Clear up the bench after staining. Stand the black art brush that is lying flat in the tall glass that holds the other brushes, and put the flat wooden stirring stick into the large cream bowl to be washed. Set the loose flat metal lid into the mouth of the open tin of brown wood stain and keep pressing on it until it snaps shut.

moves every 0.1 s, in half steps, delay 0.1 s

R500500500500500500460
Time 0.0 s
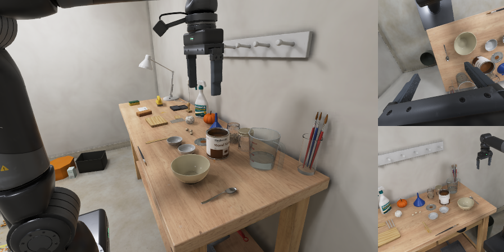C522 R508524367500600499459501591110e416482333

R495504506499504502460
R483512516497512505460
R469524532497522510500
R455534547498532514460
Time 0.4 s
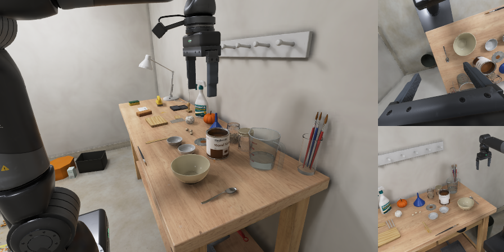C522 R504526370497600498467501594096e415482333

R441544563497542521460
R430552575497550525460
R422558584499556529460
R419560590503560530460
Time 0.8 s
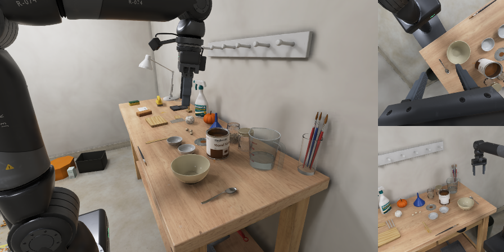C522 R491537385480598500500500600061e416482334

R418560591505564531460
R419560594508564530500
R421564595513562528500
R425568595516560526500
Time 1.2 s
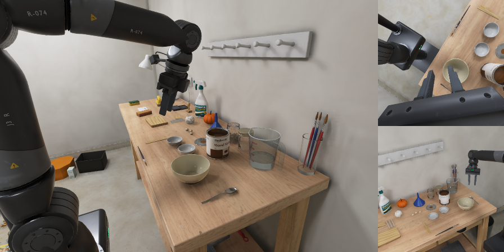C522 R474550403464592516543501590025e415482335

R429572592516556523500
R432578589517550519500
R437584585517544515500
R438588581516540512500
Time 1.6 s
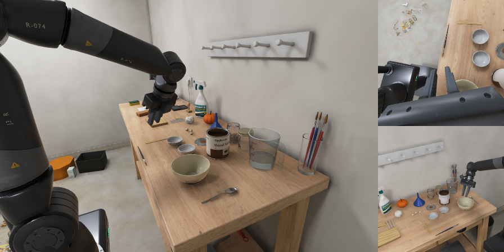C522 R459566421461583539572501570021e413482334

R443594577513536511500
R447600572514532509500
R452604568513526506500
R454608562512524503500
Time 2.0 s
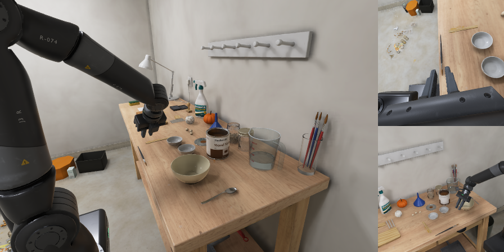C522 R447586435466577554585501552021e419482339

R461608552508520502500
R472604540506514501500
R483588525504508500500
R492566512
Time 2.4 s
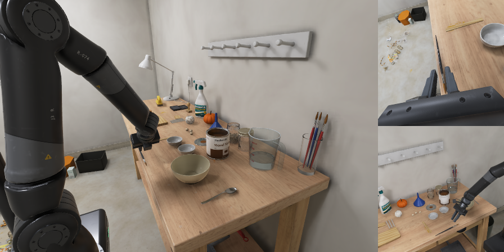C522 R441606444470574561590501543021e432485351

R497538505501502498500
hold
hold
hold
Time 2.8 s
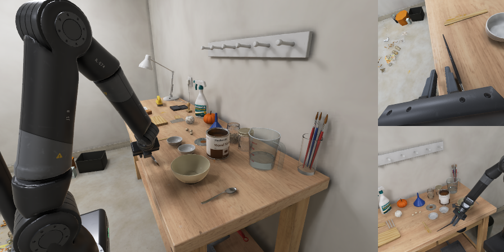C522 R440611444471574561590500543021e436486355

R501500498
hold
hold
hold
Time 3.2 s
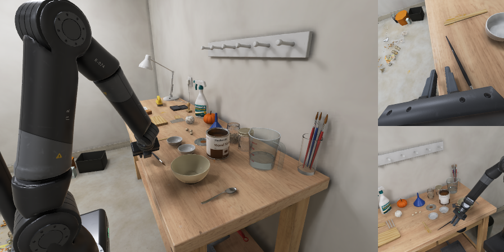C522 R440611444471574561590500543021e436486355

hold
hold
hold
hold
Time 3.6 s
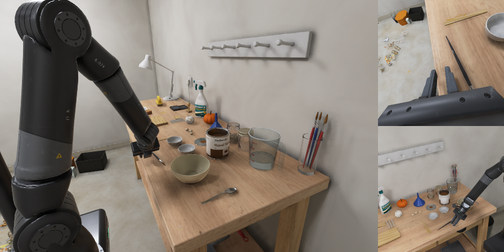C522 R440611444471574561590500543021e436486355

hold
R519494498498496499509
R541492493495490497500
R568494488491486496500
R579500485489482495500
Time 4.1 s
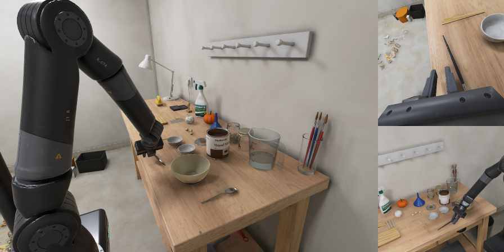C522 R448610443469576557588500548021e438487355

R571506486491484496500
R550510489493490497500
R525506494496494498500
hold
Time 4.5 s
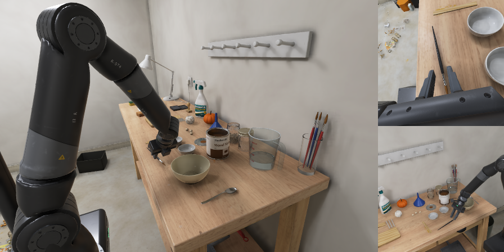C522 R459611441466580550584500555030e443489357

hold
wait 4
R499498502
hold
hold
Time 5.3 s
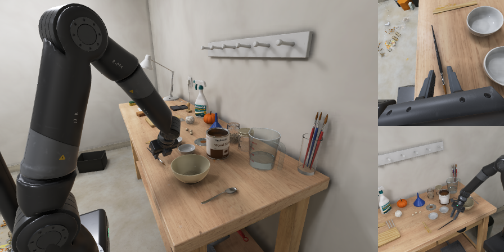C522 R459611441466580550583500555030e443489357

hold
R501510498
R499520497
R499524497
R498520499
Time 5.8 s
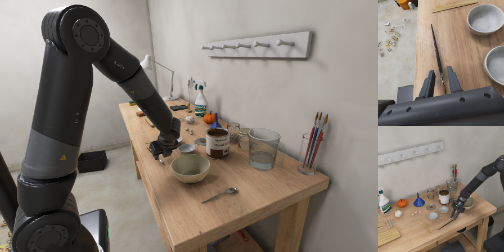C522 R458614441466579550583500555030e445490358

R500512500
hold
hold
R500500500501498498470
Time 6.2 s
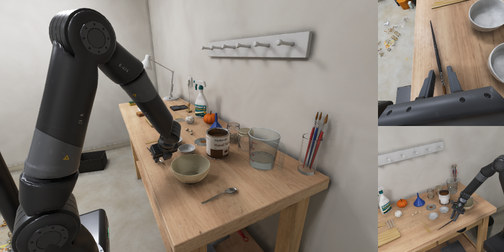C522 R458616441466579550583500555030e446490359

hold
R500500500500500500500
hold
hold
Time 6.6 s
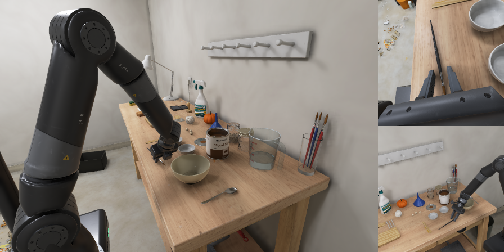C522 R458616441466580550583500556023e446490359

hold
hold
hold
hold
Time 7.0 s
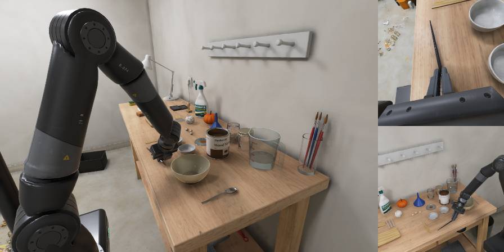C522 R458616441466580550583500556006e446490359

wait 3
R504478497498500499500
R509454495496498498500
R521428493494496495500
R537416489488494492500
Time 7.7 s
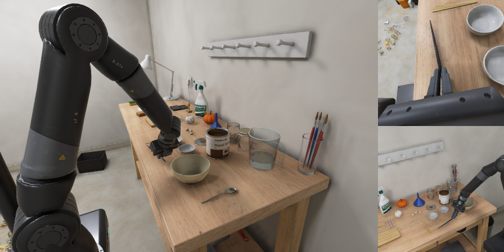C522 R461606440467582547582500557006e441488356

R551408482484492488500
R564410478481490484500
R571414477480488481500
R577420475478488481500
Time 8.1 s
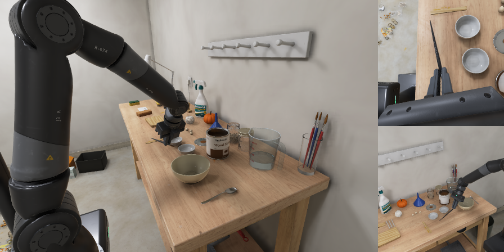C522 R473590437473589536578498562006e434485350

R581424475476488480500
R584424474477488478500
R586426473476488475500
R587428471477486473500
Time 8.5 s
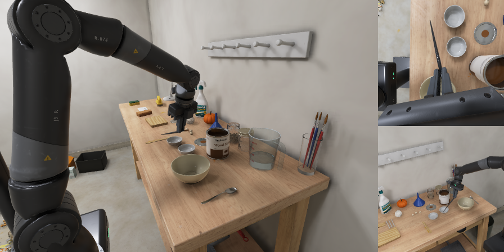C522 R490574432486597520572497569006e434485351

R591432473477486473500
R592434471477486473500
R593436474476486471500
R594438472477486469500
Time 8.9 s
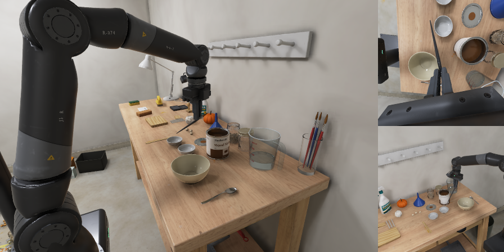C522 R511558426507600501563495578006e438486354

R593440474479486470500
R595440473480486468500
R597444474480486468500
R597444474483486467500
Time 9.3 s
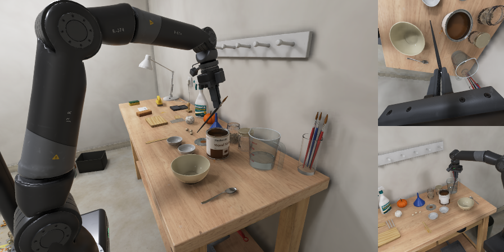C522 R529548421526596491555493583006e442488357

R600446473483486467500
R602446472483484465500
R607448472485486466500
R608448474487486467500
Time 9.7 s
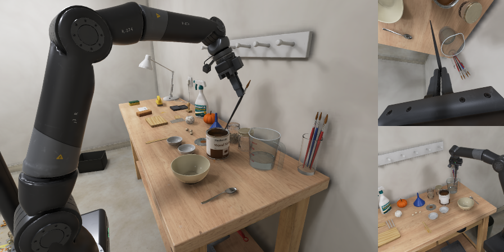C522 R550537416548586485544492589006e446490360

R608450474488486470500
R608454474490488471500
R611458473492488471500
R612462474492488471500
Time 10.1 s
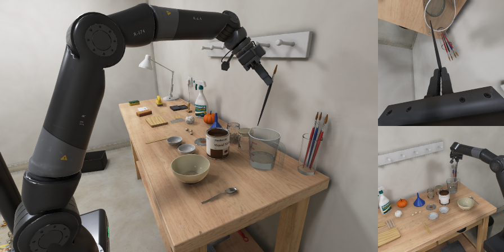C522 R572527411566574484534490594006e453494362

R612470474492490474500
R611482476494490475500
R602508478495490478500
R585530481495492482500
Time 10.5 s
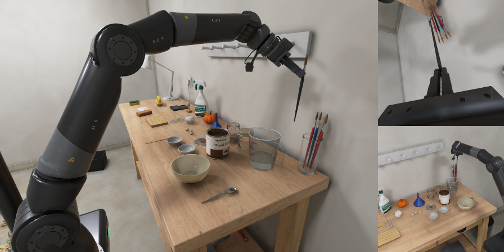C522 R594523406578561486526490596006e463499364

R555544491496496489500
R528542498
R506526501501500498500
hold
